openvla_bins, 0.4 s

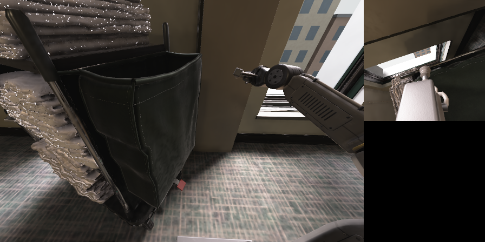R 240 -198 561, -33 -34 88, 8 92 39, 40. Base. Camera 1140, 0 -82 -57

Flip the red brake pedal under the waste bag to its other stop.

128 144 139 128 128 128 255 128 128 128
